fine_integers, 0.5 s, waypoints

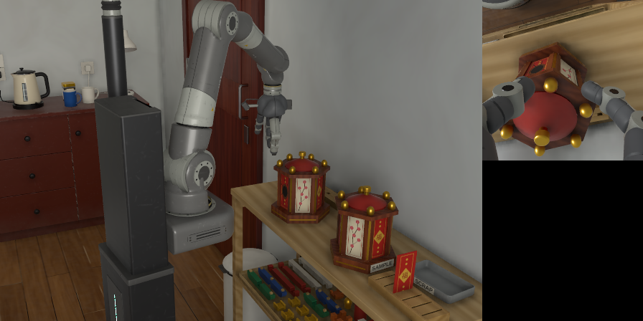R 488 229 246, 0 0 -100, 42 91 0, 50, tips 0 -43 176, 30 125 157, 0 31 178, -30 125 157. Base. Camera -559 -1283 826, 49 81 -33, 85 -52 0
48782,22930,24550,6675,30683,-8,5044,0,-4269,17595,3034,12473,15701,0,3105,17807,-3034,12473,15701,0,0,0

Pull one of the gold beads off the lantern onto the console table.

50035,20352,23397,8446,30264,7,3304,0,-3149,17523,3034,12494,15688,0,2672,17748,-3034,12494,15688,-4,0,-5
